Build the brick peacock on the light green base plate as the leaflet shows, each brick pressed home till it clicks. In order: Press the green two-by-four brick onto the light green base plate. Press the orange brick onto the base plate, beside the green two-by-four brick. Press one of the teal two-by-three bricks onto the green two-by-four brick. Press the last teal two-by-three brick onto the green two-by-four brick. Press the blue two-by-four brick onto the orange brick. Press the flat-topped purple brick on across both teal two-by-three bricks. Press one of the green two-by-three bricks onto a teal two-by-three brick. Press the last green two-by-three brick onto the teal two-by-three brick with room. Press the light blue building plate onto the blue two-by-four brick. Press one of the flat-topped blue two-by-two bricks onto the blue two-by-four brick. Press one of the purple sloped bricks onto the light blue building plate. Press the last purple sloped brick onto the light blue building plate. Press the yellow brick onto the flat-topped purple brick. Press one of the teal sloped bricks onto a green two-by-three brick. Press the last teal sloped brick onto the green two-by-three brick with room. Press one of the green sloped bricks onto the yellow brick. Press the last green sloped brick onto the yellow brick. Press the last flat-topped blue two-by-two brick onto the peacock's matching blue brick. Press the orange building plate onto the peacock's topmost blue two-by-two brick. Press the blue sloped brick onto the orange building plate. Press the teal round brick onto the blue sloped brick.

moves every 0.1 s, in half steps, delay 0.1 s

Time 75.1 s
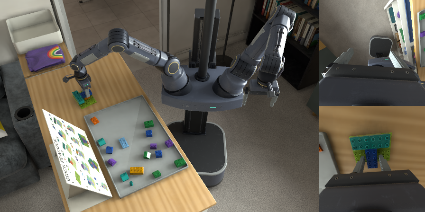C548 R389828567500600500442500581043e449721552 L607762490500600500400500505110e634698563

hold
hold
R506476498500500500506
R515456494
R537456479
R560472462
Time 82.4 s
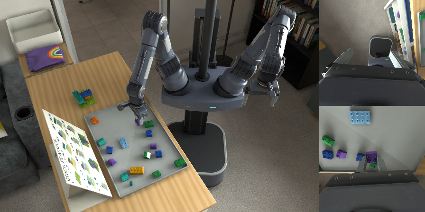C548 R466816510501600500445501583031e490698555 L608762490500600500400500505110e634698563

R406492557
R408494554500498500500
R404494557500498500500
R404496557501498502500
R406496557501498502500
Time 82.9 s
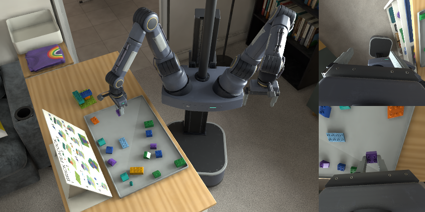C548 R437815526500600500443500582031e481699560 L608762489500600500400500505110e634698563

R408498556
R404500557500496500500
R406502557
R408502556
R408502556501498502500
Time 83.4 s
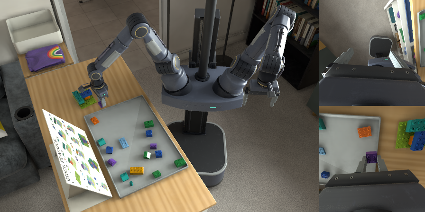C548 R412815541501600500441501581031e471705554 L608762489500600500400500505110e634698563

R407504559
R407504559501498502500
R407506559
R412508555498498501500
R421508550
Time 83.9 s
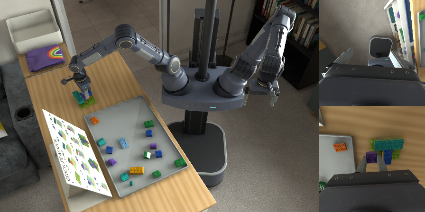C548 R389817554501600500440501580031e455717550 L608762489500600500400500505110e634698563

R440508538501498502500
R462510526
R483506513
hold
hold
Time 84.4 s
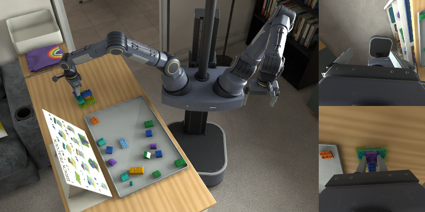C548 R379819560500600500439500579031e447724551 L607762490500600500400500505110e634698563

hold
hold
R504496501
hold
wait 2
R505502503500504500500e502502491
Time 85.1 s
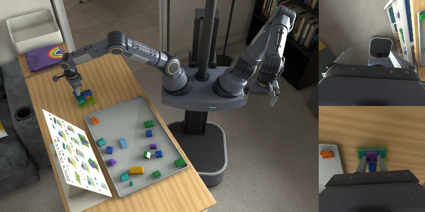C548 R379819560500600500439500579031e448723551 L607762490500600500400500505110e634698563

R507504504500508500500
R505504503
R503504503
R501504502
R501504502
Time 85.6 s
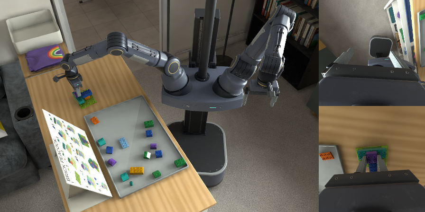C548 R380821560500600500442500581031e448724549 L607762490500600500400500505110e634698563

R502502501
R502502501
R502506501
R502510501
R502516501
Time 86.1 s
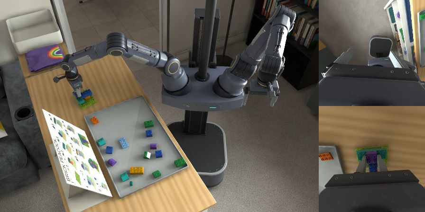C548 R380822560500600500442500581031e447724549 L608762490500600500400500505110e634698563

R502520501499500498500
R502516501
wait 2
R502508501
R502500501500500500512
R502498501
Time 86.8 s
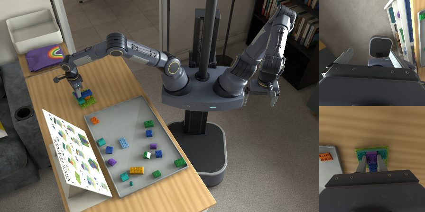C548 R380822560500600500442500581031e447725549 L608762490500600500400500505110e634698563

hold
hold
hold
hold
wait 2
R506478500500500500506
